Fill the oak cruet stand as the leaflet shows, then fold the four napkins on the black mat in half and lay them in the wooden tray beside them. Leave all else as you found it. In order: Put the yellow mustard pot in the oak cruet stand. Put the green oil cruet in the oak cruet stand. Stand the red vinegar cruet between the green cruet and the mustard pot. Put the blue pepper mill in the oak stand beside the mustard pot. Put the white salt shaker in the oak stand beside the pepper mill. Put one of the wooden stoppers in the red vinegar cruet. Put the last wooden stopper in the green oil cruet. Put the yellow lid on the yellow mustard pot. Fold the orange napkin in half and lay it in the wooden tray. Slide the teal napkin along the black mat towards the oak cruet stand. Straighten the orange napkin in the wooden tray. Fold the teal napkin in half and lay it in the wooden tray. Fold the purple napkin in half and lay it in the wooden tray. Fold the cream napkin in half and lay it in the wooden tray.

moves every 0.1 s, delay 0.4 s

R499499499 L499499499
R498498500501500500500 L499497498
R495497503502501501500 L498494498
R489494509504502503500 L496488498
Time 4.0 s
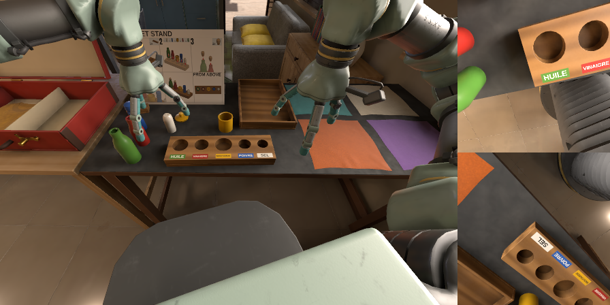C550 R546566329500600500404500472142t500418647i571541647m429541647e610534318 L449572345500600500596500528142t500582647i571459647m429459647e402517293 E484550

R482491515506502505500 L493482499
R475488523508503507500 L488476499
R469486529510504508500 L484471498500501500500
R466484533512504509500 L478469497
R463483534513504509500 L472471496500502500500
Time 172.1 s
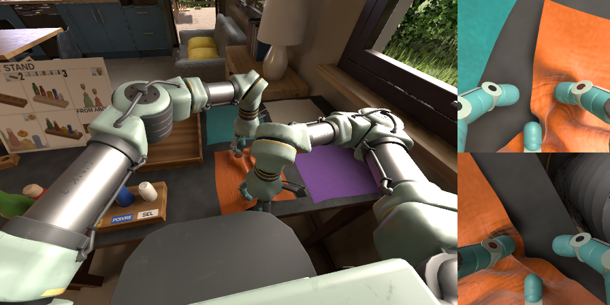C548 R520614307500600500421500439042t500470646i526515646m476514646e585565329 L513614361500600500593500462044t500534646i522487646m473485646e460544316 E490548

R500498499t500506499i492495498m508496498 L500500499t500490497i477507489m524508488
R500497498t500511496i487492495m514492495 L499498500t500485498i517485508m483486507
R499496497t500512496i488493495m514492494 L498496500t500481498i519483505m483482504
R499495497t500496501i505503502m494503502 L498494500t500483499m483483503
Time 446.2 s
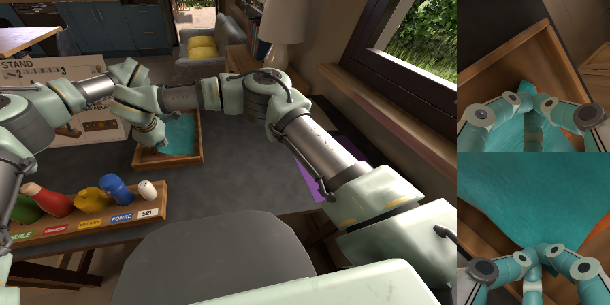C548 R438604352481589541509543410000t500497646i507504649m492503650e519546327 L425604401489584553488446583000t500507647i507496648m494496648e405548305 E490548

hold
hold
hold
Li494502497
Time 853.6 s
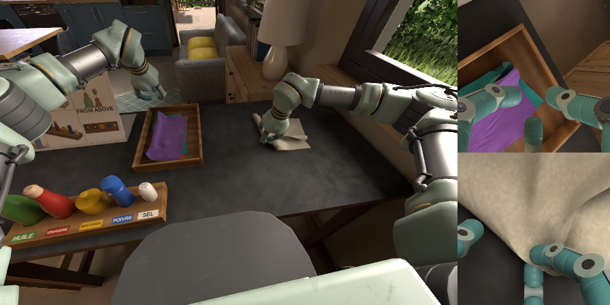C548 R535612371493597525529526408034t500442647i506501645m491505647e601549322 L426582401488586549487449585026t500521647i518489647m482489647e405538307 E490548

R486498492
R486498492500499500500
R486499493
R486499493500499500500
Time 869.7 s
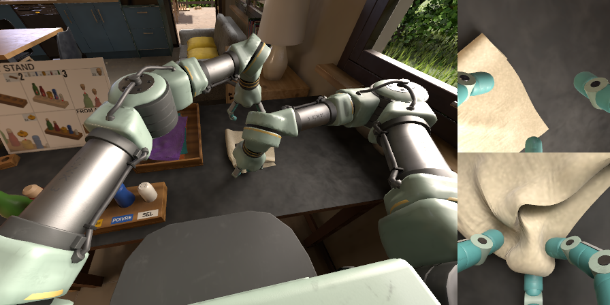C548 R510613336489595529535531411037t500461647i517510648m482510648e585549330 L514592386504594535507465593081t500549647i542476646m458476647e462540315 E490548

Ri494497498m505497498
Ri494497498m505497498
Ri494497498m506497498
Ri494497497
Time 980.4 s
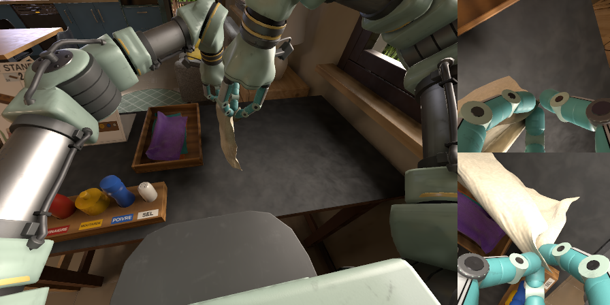C548 R501552331478595520513524404000t500499639i509508648m493506647e581516325 L490574384505594534480468592005t500515647i508497646m492497646e438531315 E490548

hold
hold
hold
hold
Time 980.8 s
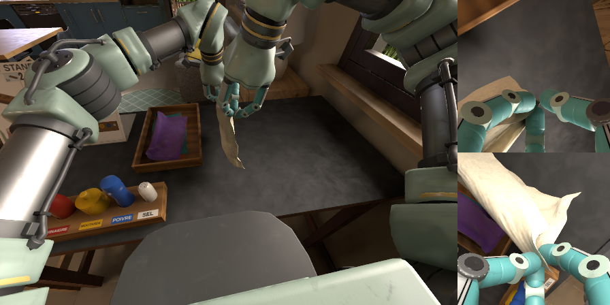C548 R501552331478595520513524404000t500499639i509508648m493506647e581516325 L490574384505594534480468592005t500515647i508497646m492497646e438531315 E490548

R498498500 L498498500501500500500
R497498501501500501500 L497498502
R495497505 L495497505502500499500
R494497508502500501500 L494497508503500499500
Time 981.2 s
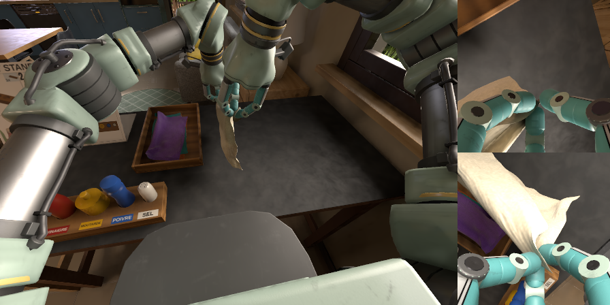C548 R501552331478595520513524404000t500499639i509508648m493506647e581516325 L490574384505594534480468592005t500515647i508497646m492497646e438531315 E490548

R491496512502500501500 L491496512504500499500
R489496514502500501500 L489495515505499499500
R488495517502501502500 L488495517506499499500
R487495518503501502500 L488495517506499499500
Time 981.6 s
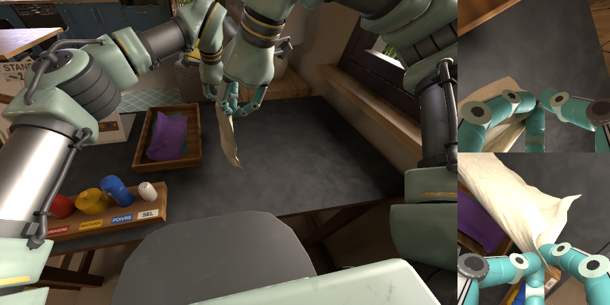C548 R500551333477595521512525404000t500499639i509508648m493506647e580516325 L489574386505593536480466592005t500515647i508497646m492497646e437531315 E490548

R487496519503501502500 L488495518506499499500
R487496518 L487494518506499499500
R487496519503500502500 L487495518506499499500
R487497519503500502500 L487496518506499499500
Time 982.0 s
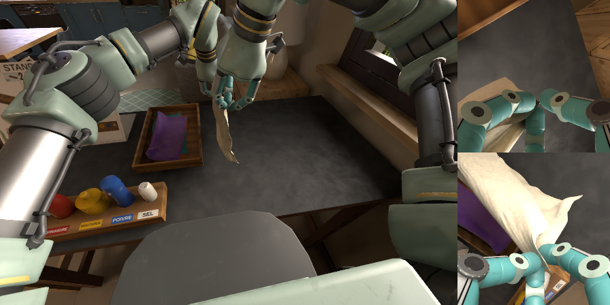C548 R497550339476594524511527404000t500499639i509508648m493506647e578516326 L485573392506591541479461590005t500515647i508497646m492497646e437532315 E490548

R487498519503501503500 L487497518506499498500
R487500518502501503500 L487498518506500498500
R487500518502501503500 L486499518506499499500
R487501518502501503500 L486500518505499499500
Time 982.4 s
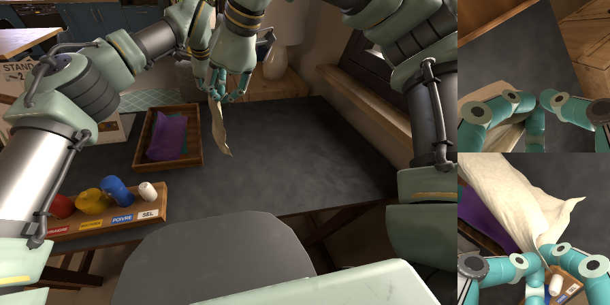C548 R493549345474593526511530405000t500499639i509508648m493506647e574516327 L481572398506588546477456587005t500515647i508497646m492497646e437533315 E490548

R487501519502500503500 L486501518505499499500
R488502518502500503500 L487501517505499499500
R488503517502500503500 L487502516505499499500
R489503516502501503500 L488503515505499499500
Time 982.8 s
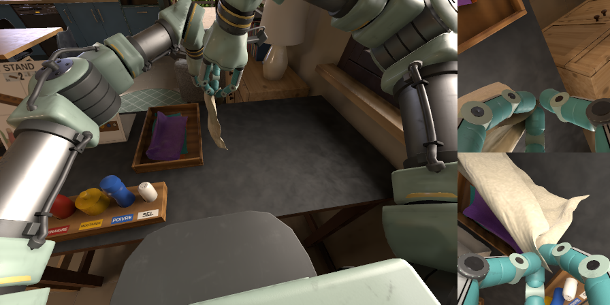C548 R489550352471592528509532406000t500499639i509508648m493506647e572517328 L477571405507585552476451584005t500515647i508497646m492497646e436535315 E490548

R490505513 L489505512504499499500
R492508509501501502500 L491508509503500499500
R494512505 L493511505502500499500
R496514503500500502500 L495513502502500499500
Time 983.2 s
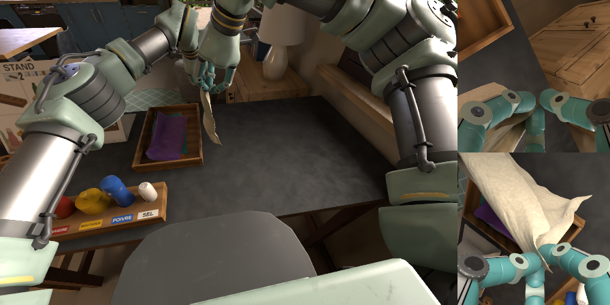C548 R485551358468590530507534406000t500499639i509508648m493506647e569519329 L473572411508582556474447581005t500515647i508497646m492497646e437537316 E490548

R496515501 L495514499
R497515500 L496515498501500499500
R496515499 L496515498
R495515498500500501500 L495514498500500499500
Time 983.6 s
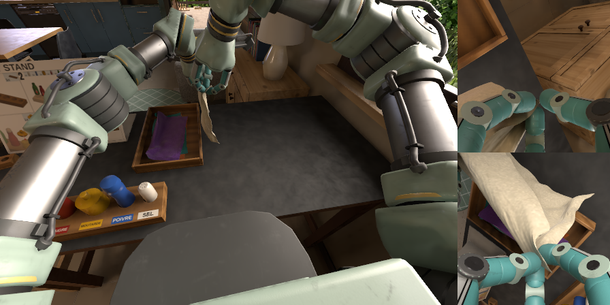C548 R482554361467589531506534406000t500499639i509508648m493506647e568522331 L471576414508581558474445580005t500515647i508497646m492497646e437540316 E490548

R493513498 L492513497
R490511497500500502500 L489512496
R487509496 L485509496500500501500
R484508496500500502500 L483507495499500501500
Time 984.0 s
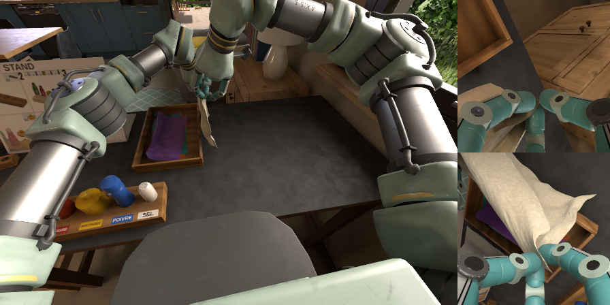C548 R481560361466589530506534406000t500499639i509508648m493506647e568526332 L470581414509580559473445579005t500515647i508497646m492497646e434543316 E490548

R483506496500500502500 L480506495
R482506496500500502500 L480506494499500501500
R482506496500500502500 L480506495499500501500
R482505496500500503500 L480506495499500502500
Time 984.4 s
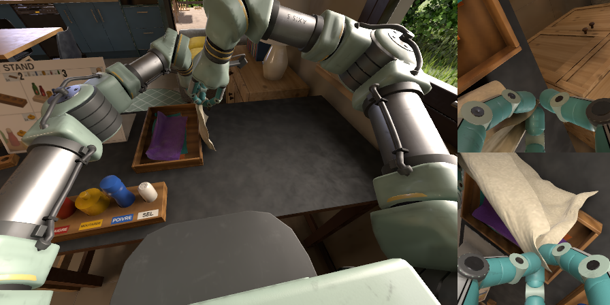C548 R478564360464588530505534406000t500499639i509508648m493506647e566529333 L466585414509581558473445579005t500515647i508497646m492497646e430546316 E490548

R481505495 L480506495
R481505495499500503500 L479506494
R481506495 L479506494499500501500
R480506495500500502500 L479506495
